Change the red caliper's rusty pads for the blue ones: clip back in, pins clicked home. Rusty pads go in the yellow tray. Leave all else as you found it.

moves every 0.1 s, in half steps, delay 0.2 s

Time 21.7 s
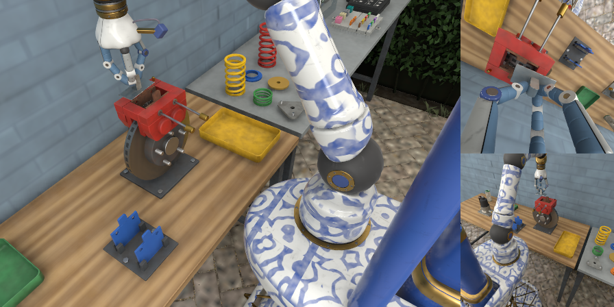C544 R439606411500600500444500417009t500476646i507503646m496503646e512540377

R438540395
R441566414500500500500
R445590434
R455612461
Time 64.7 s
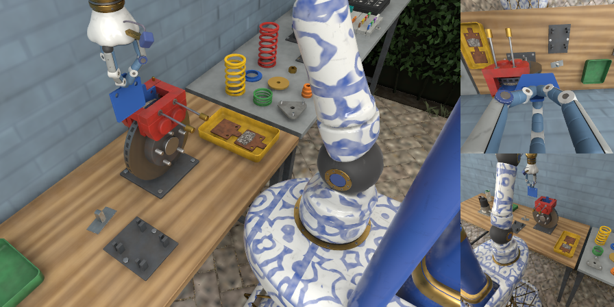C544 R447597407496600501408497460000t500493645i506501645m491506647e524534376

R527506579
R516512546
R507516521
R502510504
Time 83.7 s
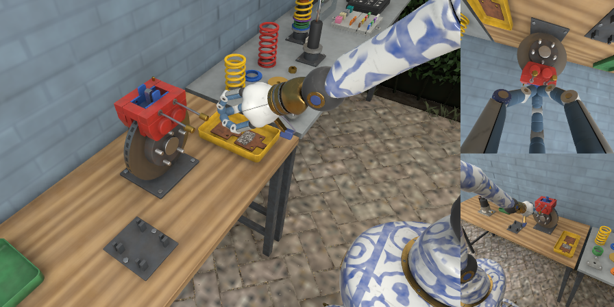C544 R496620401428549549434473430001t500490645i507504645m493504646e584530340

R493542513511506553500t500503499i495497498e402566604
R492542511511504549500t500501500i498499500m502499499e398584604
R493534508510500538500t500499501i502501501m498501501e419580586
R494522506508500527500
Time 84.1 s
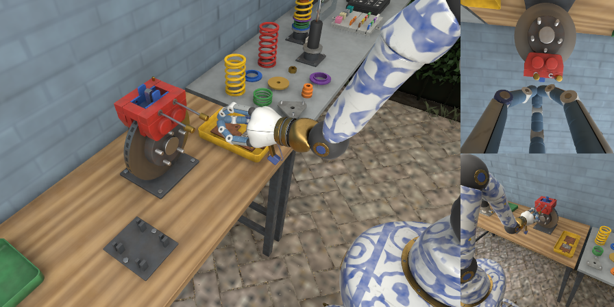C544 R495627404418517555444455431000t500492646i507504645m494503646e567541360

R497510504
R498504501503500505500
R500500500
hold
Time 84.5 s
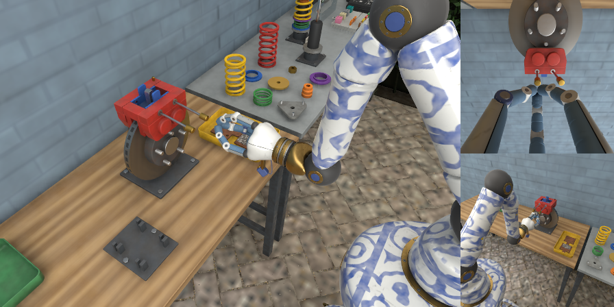C544 R494630405417501556451449429003t500491647i508505646m492504646e560550368

hold
hold
hold
R489498506
R481498511
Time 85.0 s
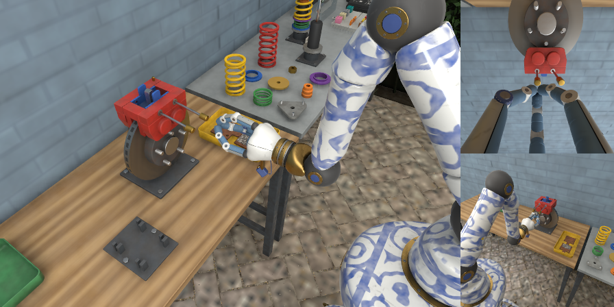C544 R494630405417501556452449429003t500491647i509505646m492504646e559550368

R473498517
R468496520
R470494521
R474492519
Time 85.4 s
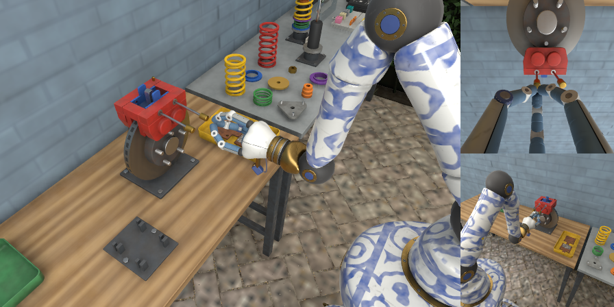C544 R490630407417501556452449429003t500491647i509505646m492504646e559550368

R476490518
R472490520
R474492519
R474492519
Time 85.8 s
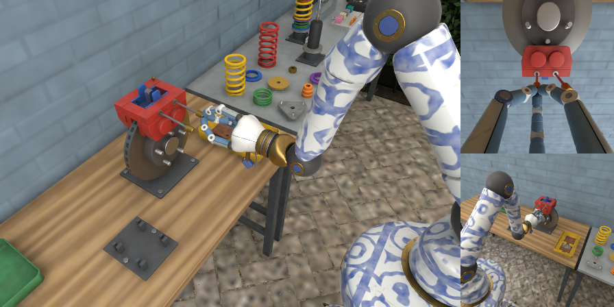C544 R484629411417501556452449429003t500491647i509505646m492504646e558551368

R465498524
R458498528t500498501i500499501
R455500530
R456500529
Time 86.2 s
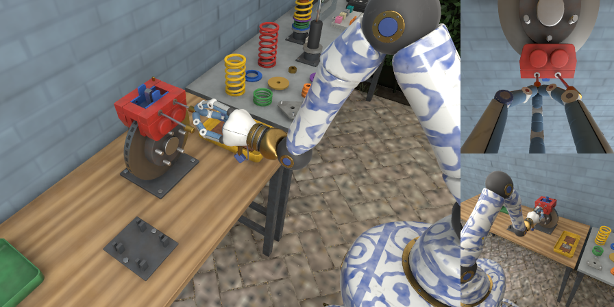C544 R479628415417501556452449429003t500492646i508506646m492505646e557552368

R460498527t500498501i500499501
R463500525
R469500522
R474500519t500498501
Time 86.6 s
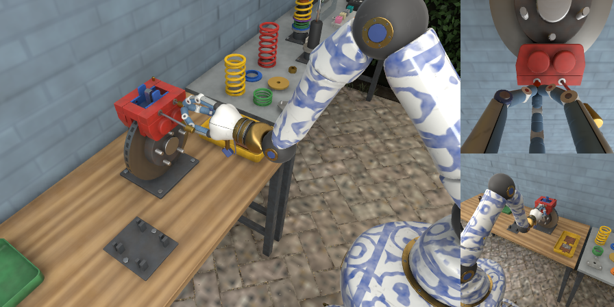C544 R472628420417501556452449429003t500491646i508505647m492504646e555554369

R476498515t500498502
hold
hold
R487498509t500497503
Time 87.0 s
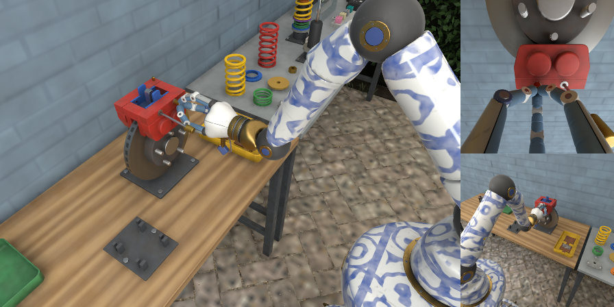C544 R470628421417501556451449429002t500491646i508505646m492505647e554555369

R496498502t500493503i504500501m497502500
R517500489t500490503i506502501m495503500
R540500473t500490502i507502501e517488498
R565500457t500496500i504502500e522482495
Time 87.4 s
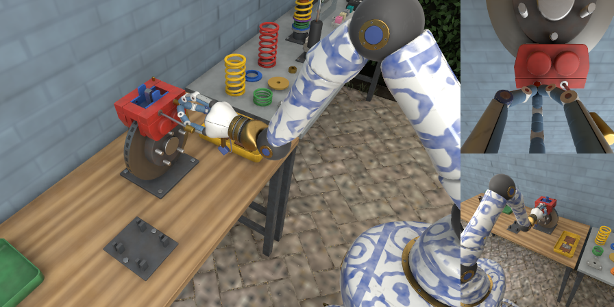C544 R471628420417501556451449429009t500487648i510505647m490506646e555554369

R577502446t500507498i496498499m502498500e522480490
R573504437t500508497i494498498m503498499e514482488
R560504430t500509496i491496496m507496497e506488485
R526506426t500503500i498499500m503499500
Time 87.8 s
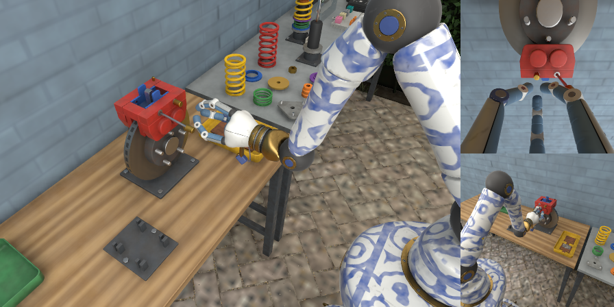C544 R485628409417501556452449429009t500488647i511505647m489506646e559549367

R493506429t500501499i498499499m502499499
R481506444t500499502i501501502m499501502
R485504465t500501500i499499500m501499500
R494502485t500504498i495497497m505497497
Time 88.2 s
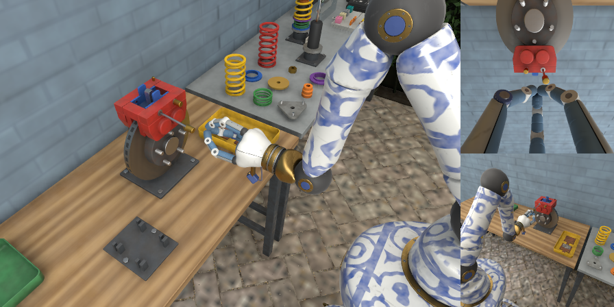C544 R487629396417501556452450429002t500491646i508504646m492505646e556549363

R497500495t500500501i501500500m500500501
Rt500499501i501501501m499501501
hold
hold
hold
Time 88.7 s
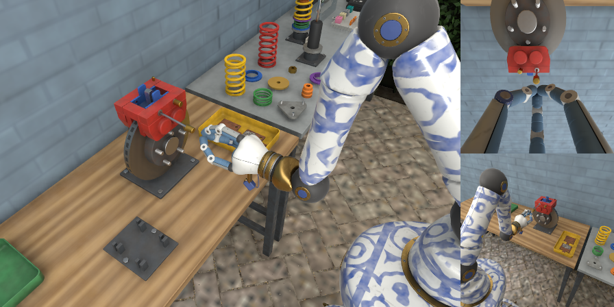C544 R486629394417501556452450429003t500491647i508505647m492505647e555549362

hold
R492502507501500502500
R483502514
R475504521
R473502522
R472498520501498502500
R473494517
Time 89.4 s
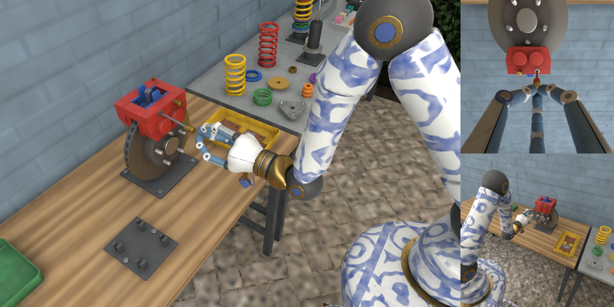C544 R482630397417500556452449428003t500491647i508505647m492505647e553551363

R475492516500500500500
R474490519
R473492517
R471492518
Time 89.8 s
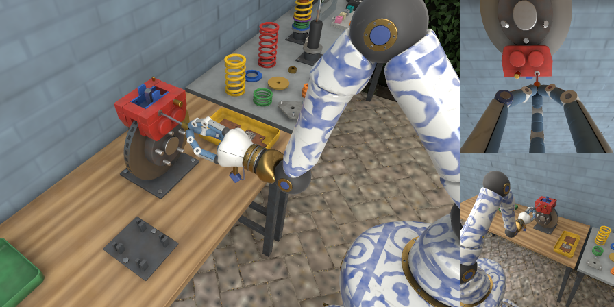C544 R477629400417499555453449428003t500491647i508505647m491505647e553552364

R465496524
R459496529i502499501
R455500530m501499500
R456498529t500499500
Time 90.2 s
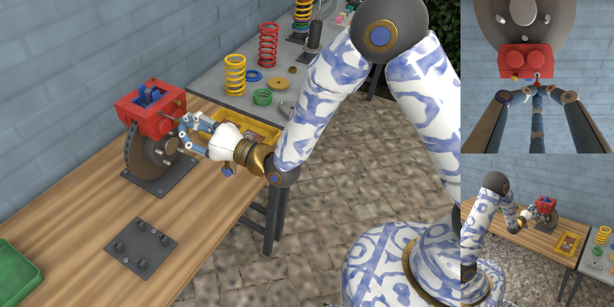C544 R472628404417499555453449428003t500491647i507505646m491505647e552553364

R460498527i502499501e493514513
R464500522
R470500521
R475500516
